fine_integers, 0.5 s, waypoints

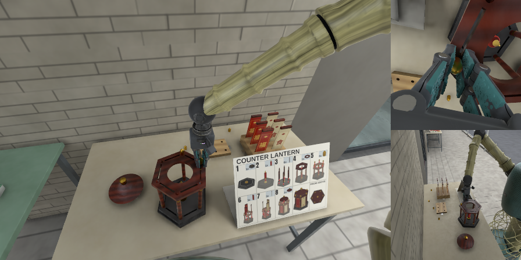R 569 -49 236, 0 0 -100, -6 100 0, 14. Base. Head -3 40. Camera 135 -5 759, 76 -4 -65, -5 -100 0
56895,-4939,23596,916,-31362,10,1353,0,0,0,-525,7034

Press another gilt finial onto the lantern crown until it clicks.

56904,-4964,23281,915,-31374,-130,3168,20,4,-2,-521,7035
